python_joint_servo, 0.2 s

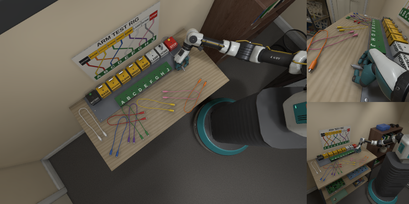R joints 32 35 61 74 -84 -39, 499 -371 0, -23 40 -89, 86 51 1, 11, tips 18 29 107, 17 66 108, 6 43 74, -10 40 65, -22 39 60. Torso joints 313. Base. Camera 722 71 1096, -2 -19 -98, -100 3 1
arm.servo_j([0.559, 0.604, 1.056, 1.298, -1.464, -0.675])
arm.gripper.move(0.011)
arm.move_thumb(0.018, 0.029, 0.107)
arm.move_index(0.017, 0.066, 0.108)
arm.move_middle(0.006, 0.043, 0.074)
arm.move_ring(-0.010, 0.040, 0.065)
arm.move_little(-0.022, 0.039, 0.060)
torso.move(0.313)
base.move(0.000, 0.000, 0.000)

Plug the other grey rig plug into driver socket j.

arm.servo_j([0.569, 0.595, 1.023, 1.289, -1.471, -0.686])
arm.gripper.move(0.003)
arm.move_thumb(0.018, 0.034, 0.107)
arm.move_index(0.018, 0.061, 0.108)
arm.move_middle(0.006, 0.044, 0.075)
arm.move_ring(-0.010, 0.041, 0.067)
arm.move_little(-0.021, 0.039, 0.060)
